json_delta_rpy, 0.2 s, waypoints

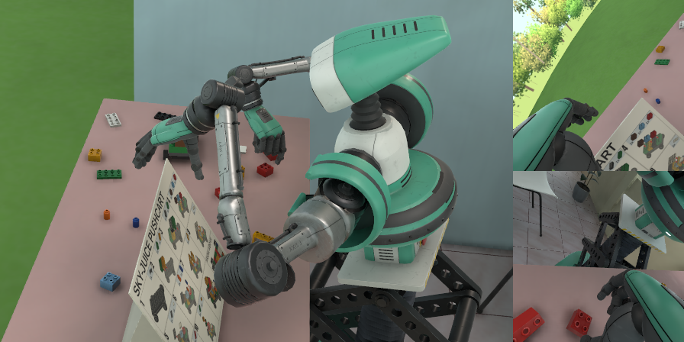R 387 -241 62, 0 -1 -100, -94 35 0, 36, tips 15 12 124, 15 82 125, 6 43 74, -10 40 66, -21 39 60. L 416 269 322, 0 0 -100, -100 0 0, 96, tips 15 12 123, 21 -106 124, 4 -106 125, -12 -107 122, -28 -104 102. Base. Camera -177 1485 1251, 27 -78 -57, -92 -38 8

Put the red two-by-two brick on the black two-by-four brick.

{"right": {"position": {"x": 0.2, "y": 0.0, "z": -5.4}, "rotation": {"roll": 0.0, "pitch": 0.1, "yaw": -0.1}, "thumb": {"thumb_x": 0.1, "thumb_y": 0.6, "thumb_z": 0.0}, "index": {"index_x": 0.0, "index_y": 0.2, "index_z": 0.0}, "middle": {"middle_x": 0.0, "middle_y": 0.8, "middle_z": -0.7}, "ring": {"ring_x": 0.0, "ring_y": 0.2, "ring_z": 0.0}, "little": {"little_x": 0.2, "little_y": 0.0, "little_z": 0.0}}, "left": {"position": {"x": 0.1, "y": 0.0, "z": -0.3}}}
